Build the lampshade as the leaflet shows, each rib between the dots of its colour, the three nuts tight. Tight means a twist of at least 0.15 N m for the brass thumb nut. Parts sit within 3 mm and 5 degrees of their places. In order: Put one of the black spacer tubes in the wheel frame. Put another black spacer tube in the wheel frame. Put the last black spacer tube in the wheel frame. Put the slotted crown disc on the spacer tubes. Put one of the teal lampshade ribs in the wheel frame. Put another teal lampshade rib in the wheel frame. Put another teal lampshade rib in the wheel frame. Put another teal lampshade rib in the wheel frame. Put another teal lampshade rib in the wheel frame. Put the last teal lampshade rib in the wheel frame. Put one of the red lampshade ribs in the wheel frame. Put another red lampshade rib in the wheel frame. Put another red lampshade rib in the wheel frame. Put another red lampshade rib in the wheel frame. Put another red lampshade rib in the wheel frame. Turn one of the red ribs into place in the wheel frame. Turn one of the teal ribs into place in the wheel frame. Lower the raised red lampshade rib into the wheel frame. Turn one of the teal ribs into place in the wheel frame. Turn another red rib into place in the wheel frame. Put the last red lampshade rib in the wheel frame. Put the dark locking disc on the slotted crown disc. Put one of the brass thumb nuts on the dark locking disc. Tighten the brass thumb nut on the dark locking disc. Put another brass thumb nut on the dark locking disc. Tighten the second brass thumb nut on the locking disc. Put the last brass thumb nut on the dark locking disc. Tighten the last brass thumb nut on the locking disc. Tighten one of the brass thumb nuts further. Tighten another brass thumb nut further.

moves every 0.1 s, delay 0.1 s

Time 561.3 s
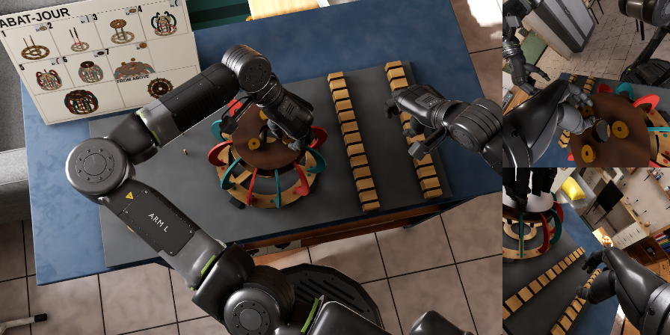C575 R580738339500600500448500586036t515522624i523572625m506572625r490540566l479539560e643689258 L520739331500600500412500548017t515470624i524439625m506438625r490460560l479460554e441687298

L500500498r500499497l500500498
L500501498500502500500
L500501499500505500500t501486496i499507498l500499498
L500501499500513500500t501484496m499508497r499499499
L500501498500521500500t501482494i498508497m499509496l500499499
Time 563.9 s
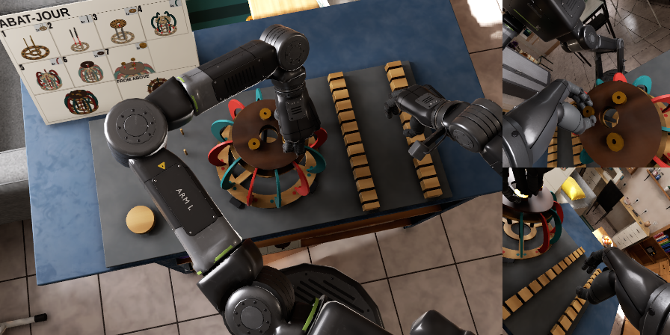C575 R580738339500600500448500586036t515522624i523572625m506572625r490540566l479539560e643689258 L520739330500600500470500595020t517473624i524438625m505437625r490457556l478459551e455679311

L497473498500499500500t500507500i500491500m500491500r500502502l500501502
L491469497500496500500t499506500i500491500r500503504l500501503
L475477493500488500500m501493500r500502506l501502506
L460490489500481500500t499501500l500500504
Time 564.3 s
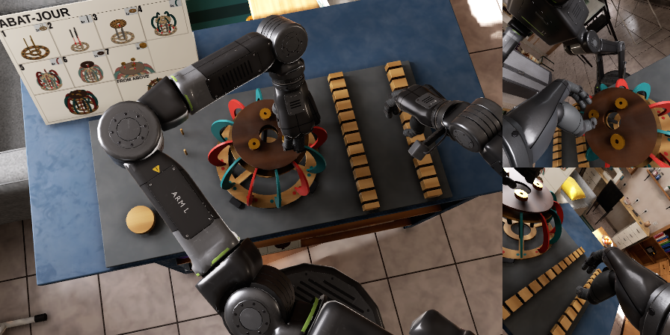C575 R580738339500600500448500586036t515522624i523572625m506572625r490540566l479539560e643689258 L517729330500600500466500594034t516478624i524429625m505429625r490459559l478460553e450680307

L451498487500478500500m501499500l500500502
L450499487500477500500r500500502l500500502
L451499487500477501500t499500500r500500502
L452499487500477501500r500500502
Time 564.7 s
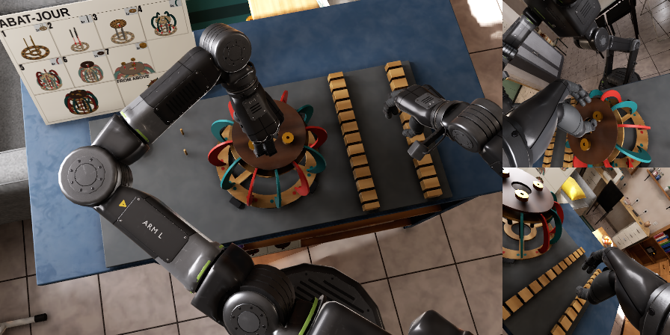C575 R579738339500600500448500586036t515522624i523572625m506572625r490540566l479539560e643689258 L497728325501600500438500578036t516479624i524428625m506427625r490460563l478460557e434693288

L451499487500477501500r500500502l501500502
L451500487500477500500r500500502
L451500487500478500500e487517455
L451500488499478501500e488502456
